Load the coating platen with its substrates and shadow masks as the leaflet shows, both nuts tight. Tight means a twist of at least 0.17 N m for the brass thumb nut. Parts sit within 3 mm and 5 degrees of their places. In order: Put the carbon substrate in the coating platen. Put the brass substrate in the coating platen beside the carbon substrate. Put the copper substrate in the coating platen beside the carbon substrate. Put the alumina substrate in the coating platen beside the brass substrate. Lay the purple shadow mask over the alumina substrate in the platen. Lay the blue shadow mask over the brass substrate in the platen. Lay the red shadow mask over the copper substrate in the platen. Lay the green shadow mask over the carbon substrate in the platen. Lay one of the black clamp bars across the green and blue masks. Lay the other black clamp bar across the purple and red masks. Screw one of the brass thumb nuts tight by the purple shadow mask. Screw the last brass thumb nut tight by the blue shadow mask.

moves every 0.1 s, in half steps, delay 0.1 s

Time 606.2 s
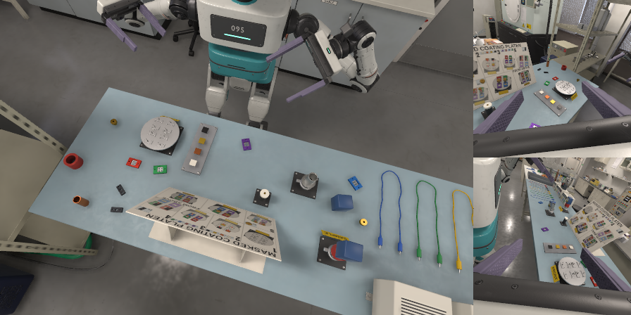C566 R430656430569542442445479419128e391690510 L536643378413535466454467583128e634681417

hold
Re499506492
Re498514479
Re498518469
Re497518466
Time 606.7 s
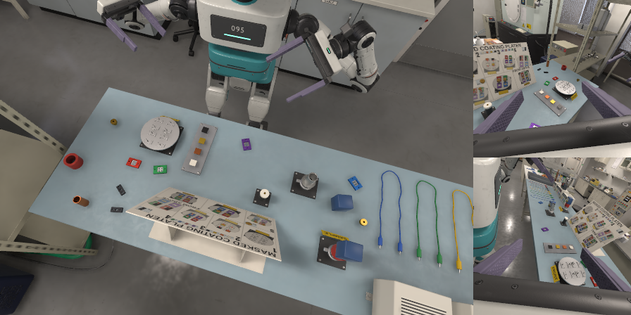C566 R430656430569542441445479419128e391692508 L536643378413535466454467582128e634681417

Re499518464
R501502496500500500460e500518466
R503506475497506500460e504514478
R506512450494512501460
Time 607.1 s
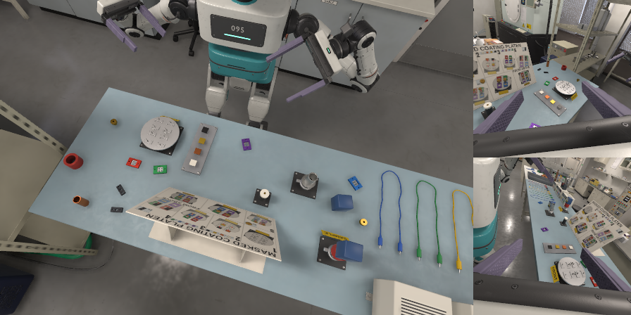C566 R430656429569542441444478420128e390696500 L536643378413535466454467582128e634681417

R509518423489518502500
R510522401486522502460e511522488
R510524394486524502460
R512524392486526502469
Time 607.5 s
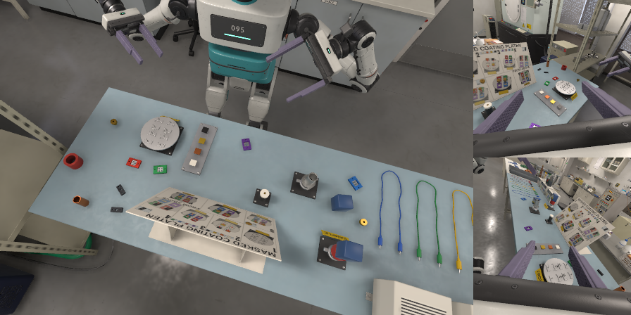C566 R432660411560538429434472430063e392699498 L536643378413535466454467582128e634681417

R505522388484526501500
R500522384486528499500
R504526382488528499500
R512528385492528497500e474472461
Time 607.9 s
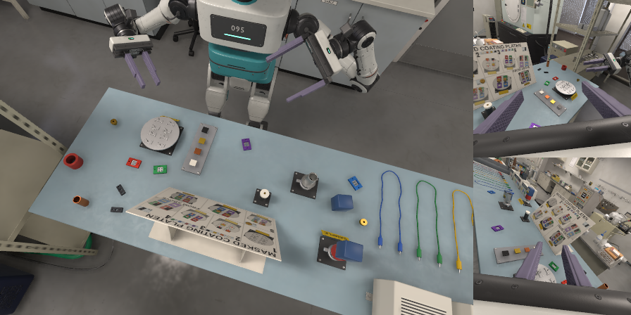C566 R433666386544531416423466447042e391698496 L536643378413535466454467582128e634681417

R521530399494528495500e478478445
R529532412495528494500e497506429
R538534424500528490500e532552402
R552536432503530485500
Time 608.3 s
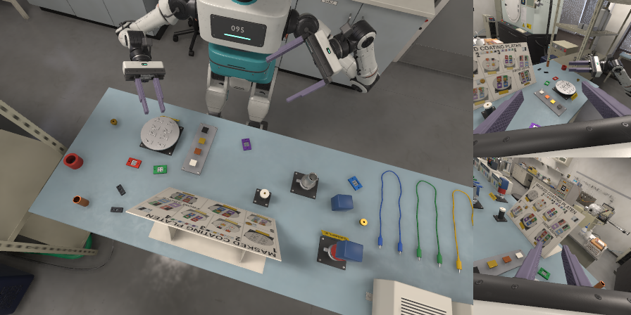C566 R439673364527526407412467465042e387695484 L536643378413535466454467582128e634681417

R554536446506528485500
R547530462509526484500
R540528475511522485500e555526431
R542524479512516487500e486458438
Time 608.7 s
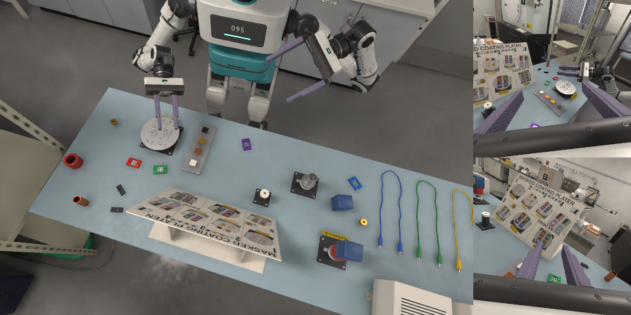C566 R450680354512529405404479482042e403710461 L536643378413535466454467582128e634681417

R537518487511512491500e423386442
R512522494510514493500e421370455
R501524496510514493500e459410465
R505520496512512494500e491454464
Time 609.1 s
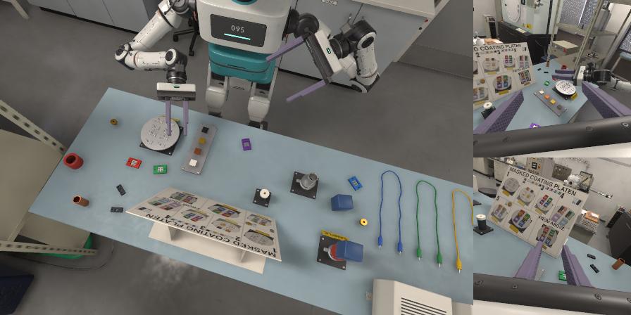C566 R455685351503535407401487492042e394693449 L536643378413535466454467582128e634681417

R512518497512510494500e513480462
R520524497516514492500e534498450
R529534501524522488500e555508434
R534540507529526487500e560498427
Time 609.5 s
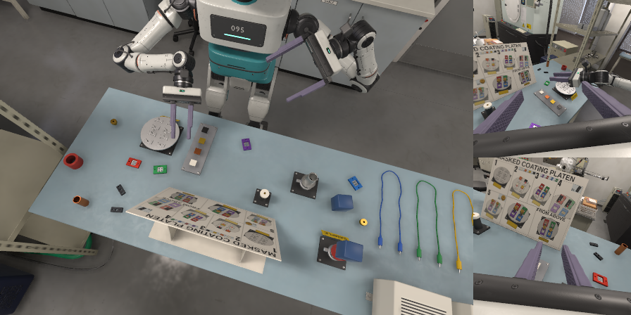C566 R459690350495546411400493502042e396687440 L536643378413535466454467583128e634681417

R532538514531526488500e552476432
R529536518530524490500e543464440
R526536522531524491500e542460446
R526536526531522491500e538460454
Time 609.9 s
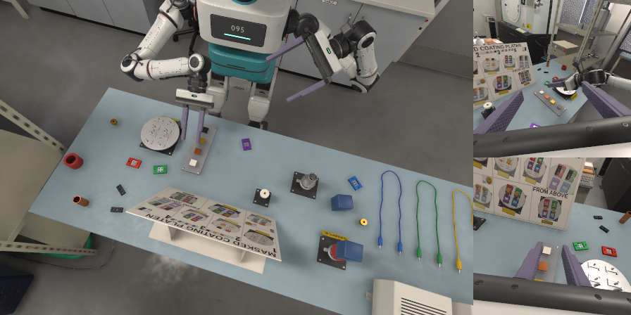C566 R465698353484565426402500521042e408683425 L536643378413535466454467583128e634681417

R526534526530522490500e534462463
R521528522526518492500e527470473
R514520518519512494500e520482482
R507512510511508495500e511492491
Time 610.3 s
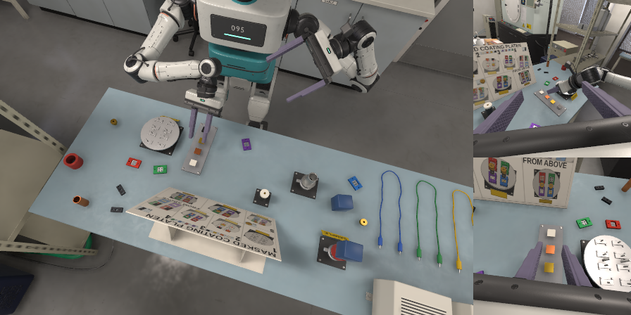C566 R470705359479580444406500535042e415675416 L536643378413535466454467582128e634681417

hold
hold
hold
B494500500
B480500500
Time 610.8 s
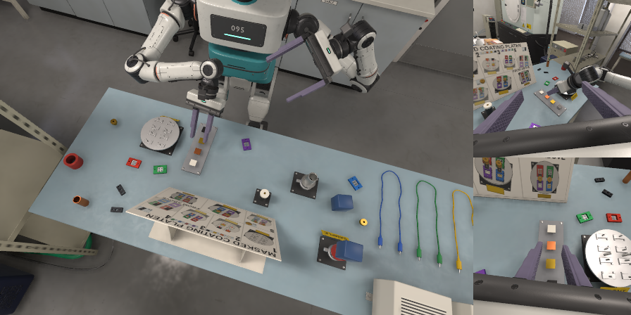C566 R471706359479582447407500538042e417674415 L536643378413535466454467583128e634681417

B466500500
B459500500
B463500500
B475500500
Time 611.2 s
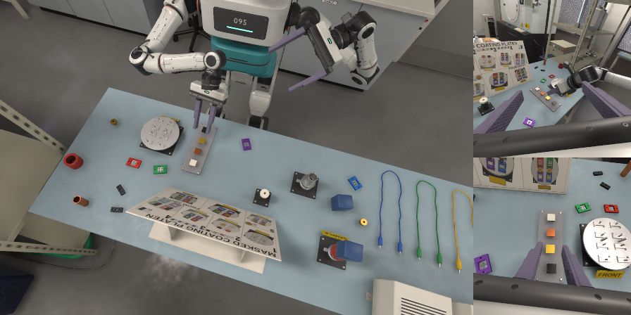C566 R474706372479582447407500537042e420674428 L539643391413535466454467583128e637681429

R500502497502500501500
hold
hold
hold
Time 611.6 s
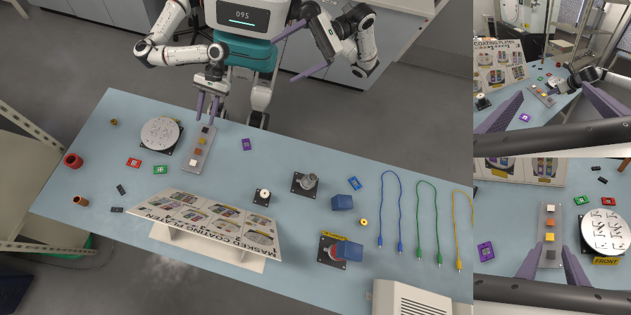C566 R475706378478582447407500537042e421674434 L540643397413535465454467582128e638681436

hold
hold
R498520499500496500500e488496506
R497538498500492500500e475490511
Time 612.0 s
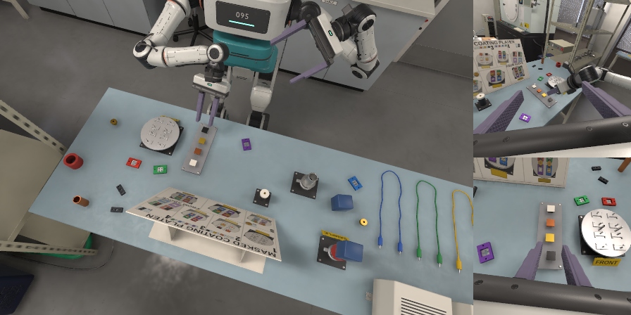C566 R475706377478582447407500537042e421674433 L540643396413535466454467583128e638681435

R495552496500490500500e471484513
R497558498500488500500e474496516
R498548499e482510514
R498534499
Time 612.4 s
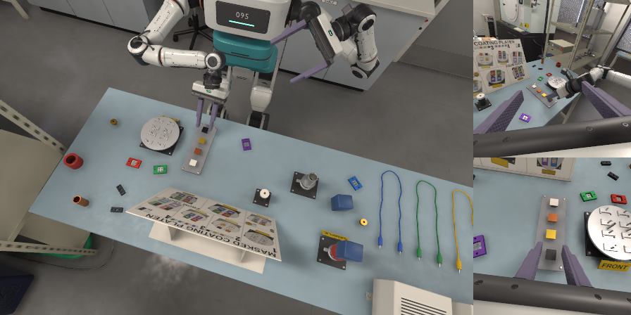C566 R475716377482582445405499531042e416672436 L540643396413535466454467583128e638681435

R500516500
R500506500
hold
R500500500
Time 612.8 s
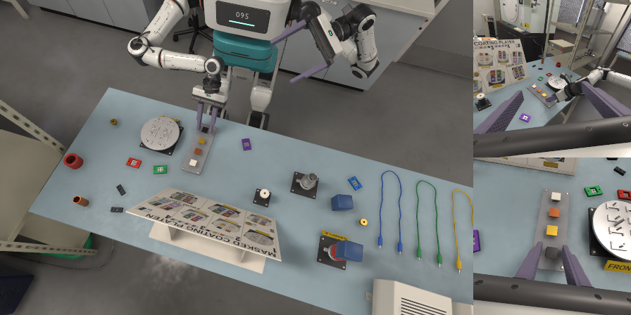C566 R474721377482582445405499530042e415674437 L540643397413535466454467583128e638681435

R500500500501500498460
R500500500501500498460
R500500500500500500460
R500500500500500500461
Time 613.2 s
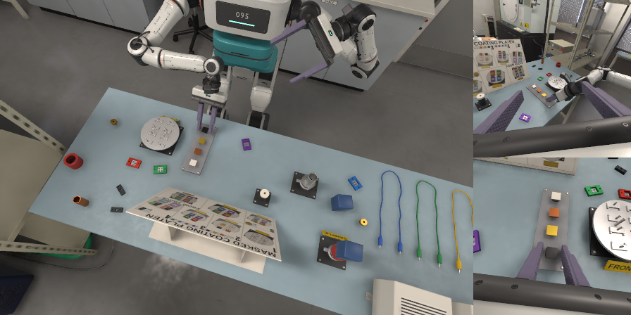C566 R474721377483582446405500530028e415674437 L540643397413535466454467583128e638681435

hold
hold
R497496500
R494476501
R485454497499500502500
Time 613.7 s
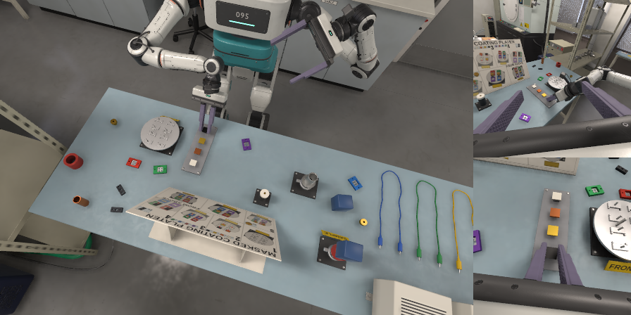C566 R475721377483582446404500530024e415674437 L540643396413535466454467583128e638681435

R455448490
R424452482
R408458477
R404462475
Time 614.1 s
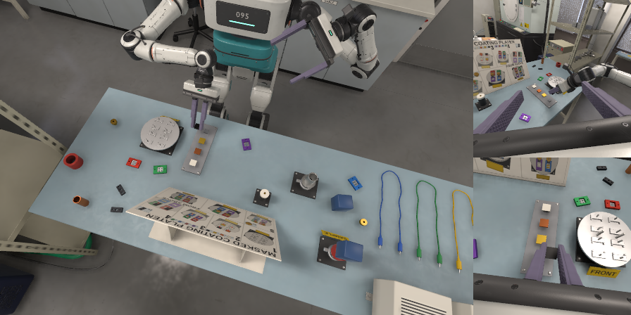C566 R465711375483582445404500529024e409669441 L540643396413535466454467583128e638681435

R402466476
R400466474
R402464476
R403468477
